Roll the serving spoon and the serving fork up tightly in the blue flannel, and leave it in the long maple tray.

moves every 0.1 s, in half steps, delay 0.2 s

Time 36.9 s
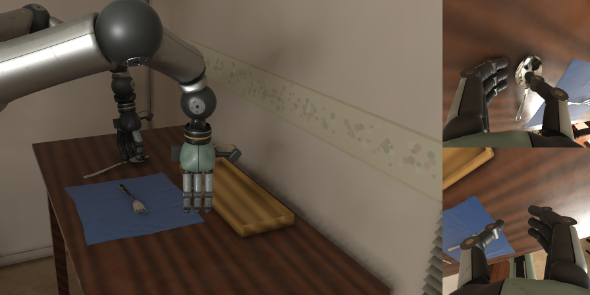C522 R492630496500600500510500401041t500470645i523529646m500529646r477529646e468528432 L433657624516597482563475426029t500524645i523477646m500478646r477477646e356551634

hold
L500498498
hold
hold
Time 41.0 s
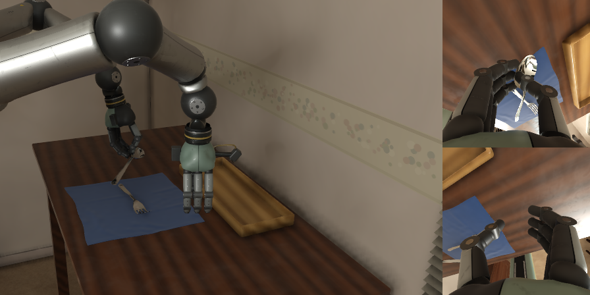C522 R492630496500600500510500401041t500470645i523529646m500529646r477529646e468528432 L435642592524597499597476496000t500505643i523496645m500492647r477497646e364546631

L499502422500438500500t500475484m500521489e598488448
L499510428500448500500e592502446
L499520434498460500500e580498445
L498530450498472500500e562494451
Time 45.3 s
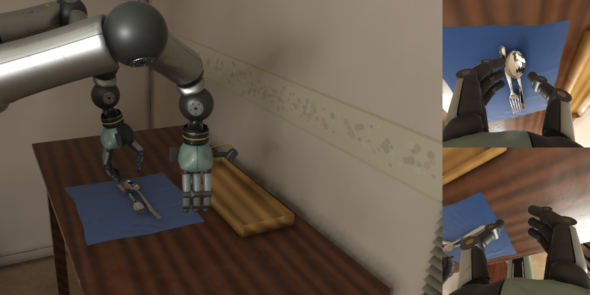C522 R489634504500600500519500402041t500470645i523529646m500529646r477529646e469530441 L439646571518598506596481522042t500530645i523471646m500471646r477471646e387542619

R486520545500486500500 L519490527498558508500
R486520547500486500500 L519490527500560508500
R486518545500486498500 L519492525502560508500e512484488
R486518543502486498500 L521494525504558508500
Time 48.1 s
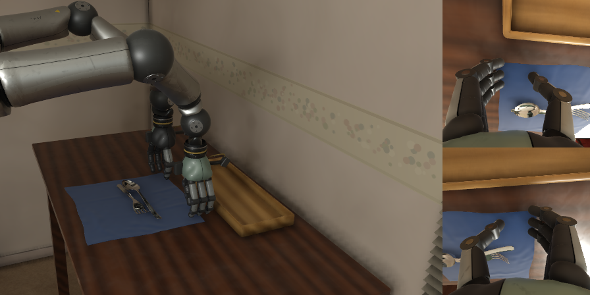C522 R489656536500600499546500411041t500470645i523529646m500529646r477529646e468546474 L462656592500600500547501412042t500531645i523471646m500471646r477471646e400546608

R498506498e500514504 L498508498
R498502498e498506506
hold
L498502500
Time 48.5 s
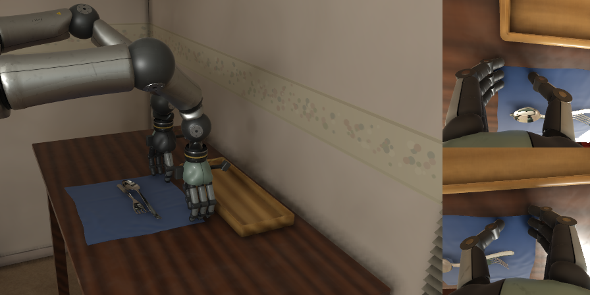C522 R489658536500600500546500411041t500470645i523529646m500529646r477529646e468548474 L462658592500600500547500412042t500530645i523471646m500471646r477471646e401547608

L498502500500500500500
Rt500501500i500499500m500499500r500499500 Lt500499500i500501500m500501500r500501500
R498502500t500504500i500496500m500496500r500496500 L500502498t500496500i500504500m500504500r500504500
R496502502502500500500 L500502494500500500500
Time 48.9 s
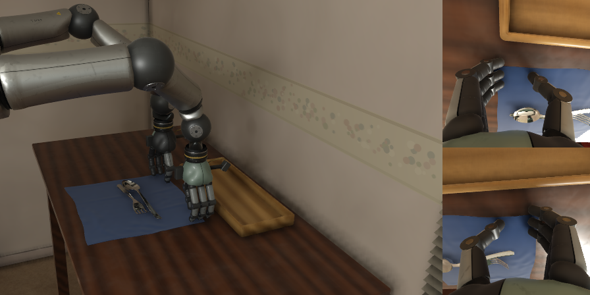C522 R489658536500600500546500411041t500470644i523529646m500529646r477529646e468548474 L462658592500600500547500412042t500530645i523471646m500471646r477471646e400547608

R496502504t500504500i500496500m500496500r500496500 L500502494t500496500i500504500m500504500r500504500
R496502504t500504500i500496500m500496500r500496500 L502502494t500496500i500504500m500504500r500504500
R494502504t500504500i500496500m500496500r500496500 L502502492t500496500i500504500m500504500r500504500
R494502504t500504500i500496500m500496500r500496500 L502502492t500496500i500504500m500504500r500504500
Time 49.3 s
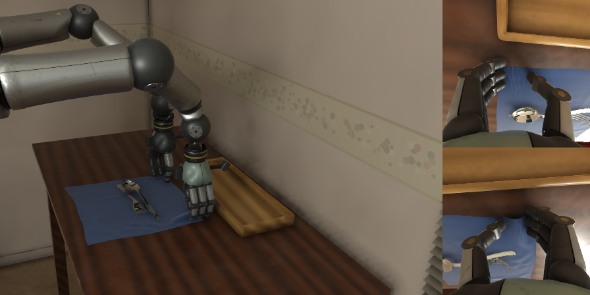C522 R489658537500600501546501411034t500474644i523525646m500525646r477525646e468549474 L462658591500600500547500412035t500527645i523475646m500474646r477475646e401548607

R494502504t500504501i500496501m500496501r500496501 L502502492t500496500i500504500m500504500r500504500
R494502504t500503501i500496501m500496501r500496501 Lt500496501i500504501m500504501r500504501
R494502504t500503500i500495500m500496500r500496500 L500502494t500497501i500504501m500504501r500504501
R494504504t500504500i500494500m500495500r500495500 L502502492t500496500i500505500m500504500r500504500
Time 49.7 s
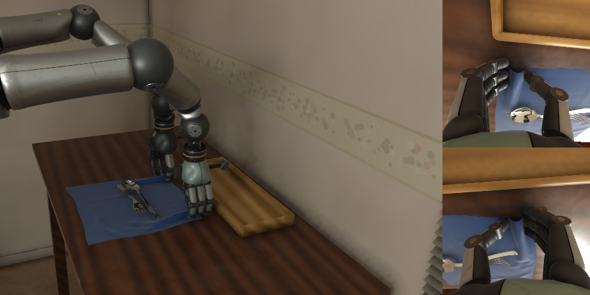C522 R488658538500600501546501411024t500478644i523520647m500520646r477521646e468549475 L463658590500600500547500412025t500522644i523480646m500479646r477479646e402548607

R496504506t500504500i500494500m500495500r500495500 L502504492t500495500i500506500m500505500r500505500
R496502506t500504501i500494500m500495500r500495500 L502504492t500496500i500506500m500505500r500505500
R494502504t500504500i500494499m500495500r500495500 L502504492t500496501i500505500m500505500r500505500
R494504504t500504500i500494499m500495500r500495500 L502504492t500496500i500506499m500505500r500505500
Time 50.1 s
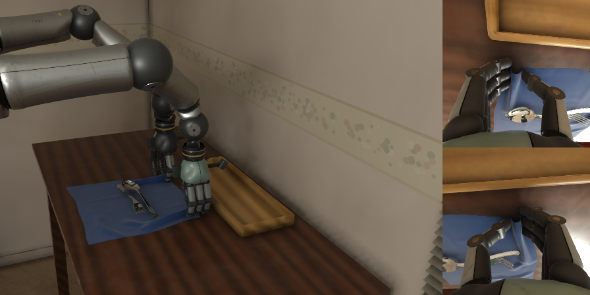C522 R487658539500600501546500411015t500483644i523514647m500515647r477516646e467549476 L464658589500600500547500412016t500517644i523485647m500484646r477484646e402548606

R494504504t500504500i500495500m500495500r500495500 L502504492t500496500i500506499m500505500r500505500
R494502504i500495500m500495500r500496500 Lt500496500i500505500m500505500r500505500
Rt500503500i500496500m500496500r500496500 L500502496i500504500m500504500r500504500
Rt500503501i500495500m500496500r500496500 Lt500497500i500504500m500504500r500504500
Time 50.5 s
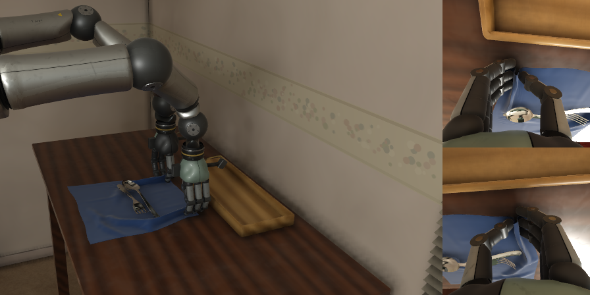C522 R487658540500600501546501411004t500488644i523508647m500509646r477510646e467549477 L464658587500600500547500412005t500512644i523492646m500490646r477490646e403548605

Rt500503501i500495500m500496500r500496500 Lt500497501i500505500m500504500r500504500
Rt500504500i500495500m500495500r500496500 Lt500496500i500505500m500504500r500504500
Rt500505500m500494500r500496500 L498504498t500496500i500504500m500505500r500504500
Rt500501499m500499499r500495500 Lt500501500m500501500r500505500
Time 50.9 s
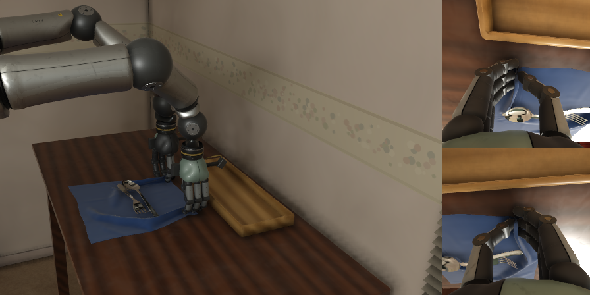C522 R486658541500600501546501411000t500490645i523502647m500508647r477506646e467549477 L464658587500600500547500412000t500510645i523497647m500492647r477494646e403548605

Rt500504498m500496498r500499499 Lt500498499m500502499r500501500
Rt500509496i500496498m500493497r500497498 Lt500493497i500503499m500505498r500502499
Rt500514494i500494497m500490496r500496497 Lt500488495i500505498m500507497r500504498
Rt500515493i500494497m500489496r500495498 Lt500485494i500506497m500509497r500505497
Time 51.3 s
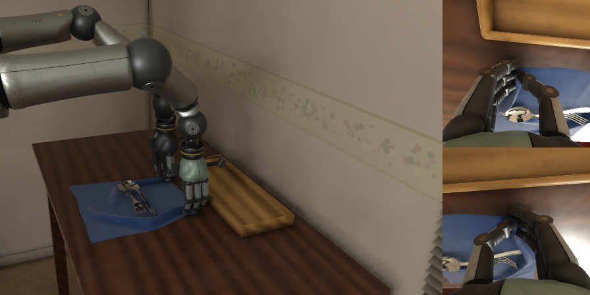C522 R486658541500600501546501411000t500490645i523500647m500508647r477502646e467549477 L464658587500600500547500412000t500510645i523500647m500492647r477497647e403548605

hold
Lt500487494
hold
L496502500
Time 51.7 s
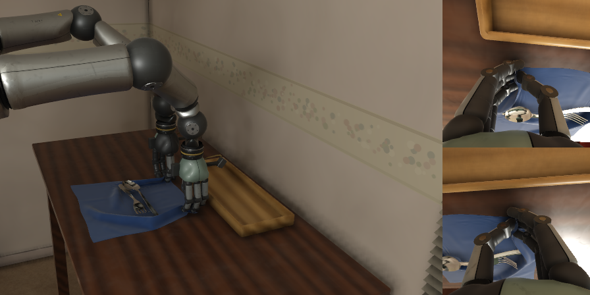C522 R486658541500600501546501411000t500491645i523494644m500508647r477498644e467549477 L465658587500600500547500412000t500508645i523505644m500491647r477501644e403548605

R498496496 L494496498
R494488496 L492488496500502500500m500510496
R492480496 L492480496500506500500
R492472494498500500500 L490472496500506500500t500488494
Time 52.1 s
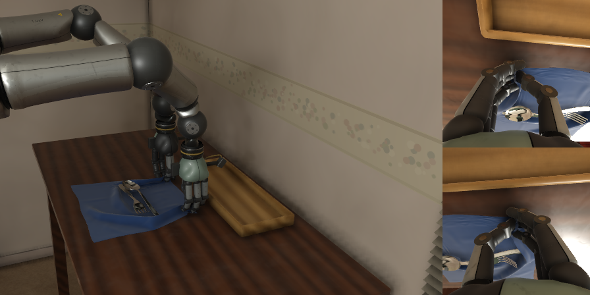C522 R486657541500600501546501411000t500493645i523494644m500509648r477498644e467548477 L464657587500600500547500412000t500507645i523506644m500491648r477501644e403547605

R492470492 L488470494500506500500
R492474494 L488474496
R496486496 L494486498500502500500
hold
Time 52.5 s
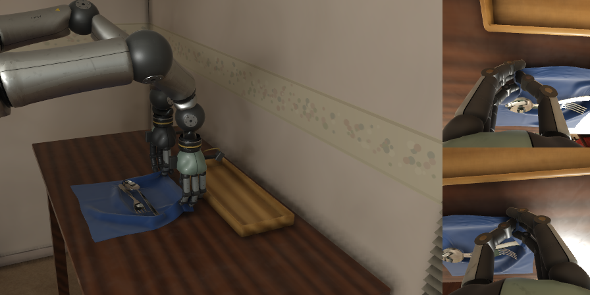C522 R484652540500600500546500411000t500493644i523494644m500510648r477498644e467544475 L462651586500600500543500410000t500507645i523506644m500491648r477501644e400543607

R500498498
hold
hold
R484490489502502496500 L482490493502500496500
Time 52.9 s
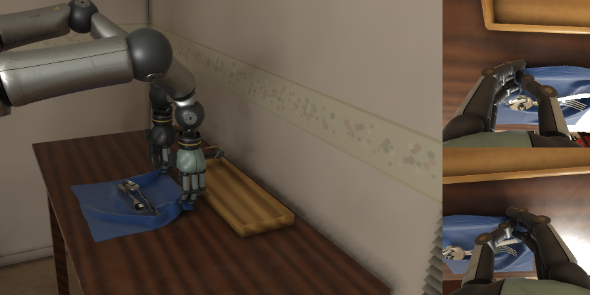C522 R484651540500600500546500411000t500493644i523494644m500510648r477498644e467544475 L462651586500600500543500410000t500507645i523506644m500491648r477502644e400543607

R469482481506502492500 L467480485506500492500
R457476476507502486500 L455474480508498488500
R451474470507504484500 L445472476507498484500
R443480468507504484500 L439478474507498482500
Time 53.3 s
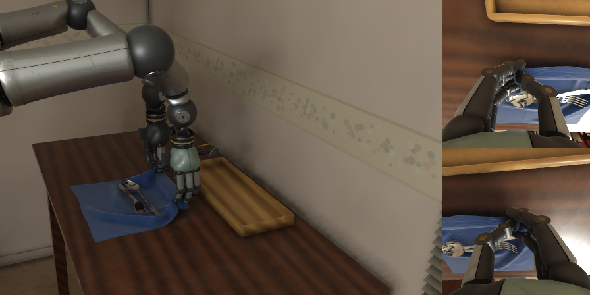C522 R479648537506600503545500411000t500493644i523494644m500510648r477498644e469541469 L456648583506600503543500410000t500507645i523506644m500491648r477502644e396540611

R439490466509504482500 L433488473509498484500e471486521
R439500464509502482500 L433498473509498484500e480490513
R439506464507502484500 L435506473507496484500
R445510468505504486500 L441510476507496486500
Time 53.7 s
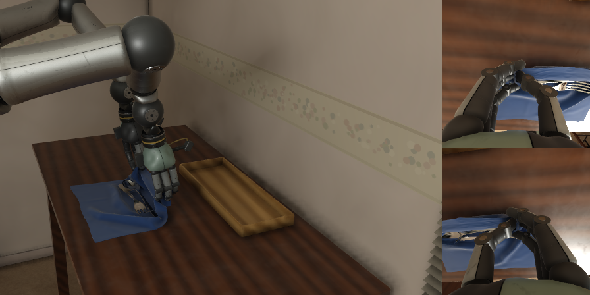C522 R466645531519598510543501410000t500493644i523494644m500510648r477498644e470537462 L443645577519598509544500410000t500507645i523506644m500491648r477502644e388536616

R453514472506504488500 L447514480508498488500
R465514477504502490500 L459514484506498490500
R475512483502502492500 L469512487504498492500
R486508489 L482506495
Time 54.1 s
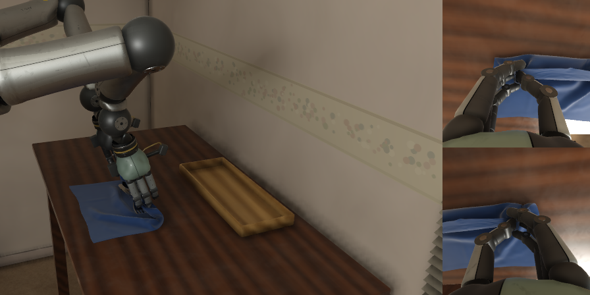C522 R456648525528595515541502409000t500493644i523494644m500509648r477498644e469538464 L433648572529595514546499411000t500507645i523506644m500491648r477502644e388538617

R494504492500500498500
hold
hold
R498498498500500500500 L498498498500500500500
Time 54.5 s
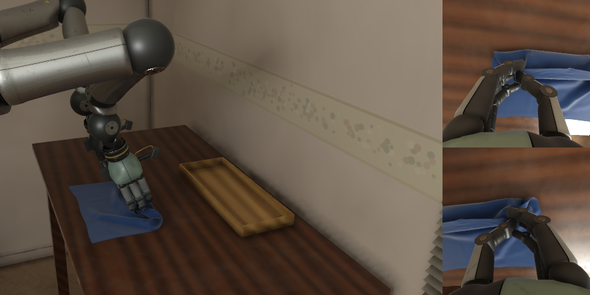C522 R454649525530594516541502409000t500493644i523494644m500509648r477498644e469539466 L431649571531594515547498412000t500507645i523506644m500491648r477502644e389539617

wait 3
R498498498500500500500 L498498498500500500500
hold
hold
R500500498
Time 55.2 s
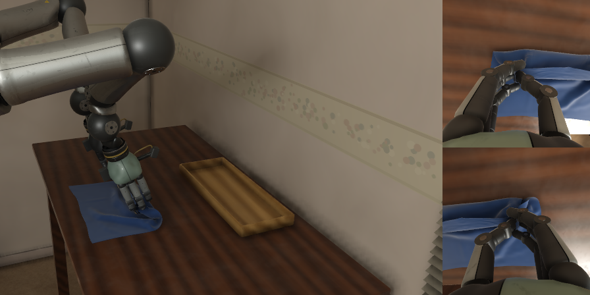C522 R454648525530594516541502409000t500493644i523494644m500510648r477498644e469539466 L431648571531594514547498412000t500507645i523506644m500491648r477502644e389539617

hold
R500500496t500508496i500504501m500491496r500504501 L498500500t500492496i500496501m500507497r500497501
R502500494498502500500t500494499i500518503m500504498r500516503 L498500504502500502500t500506499i500482503m500495499r500484503
Rt500479500i500527503m500516498r500529503 Lt500521500i500469503m500483499r500474503
R502500496t500476501i500528502m500517499r500524502 Lt500524500i500475502m500482499r500472502
Rt500479501i500520501m500518500r500520501 Lt500521501i500480501m500483500
